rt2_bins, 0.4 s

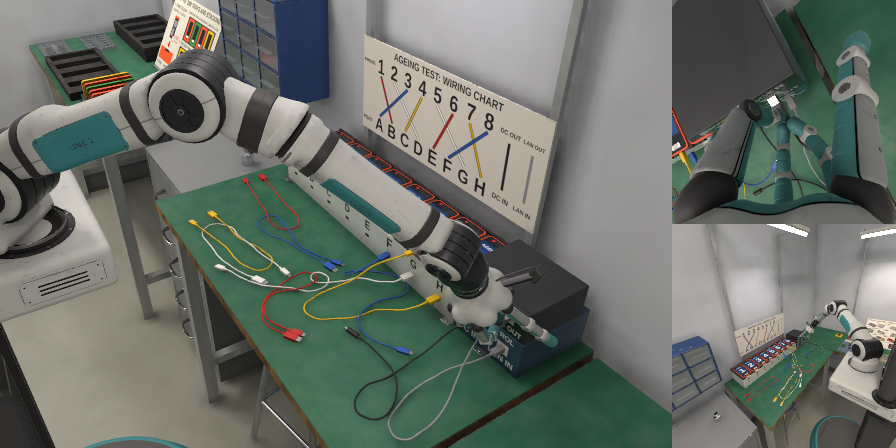R 698 -433 128, 53 4 -85, -85 -6 -53, 6, tips 0 -10 143, 95 -31 143, 7 9 144, -8 9 144, -90 -29 145. Base. Camera 75 -950 861, 42 71 -57, 85 -52 -1

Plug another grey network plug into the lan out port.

0 128 128 127 128 128 128 249 128 128 128 128 128 128 128 128 128 128 128 128 128 128 128 128 128 128
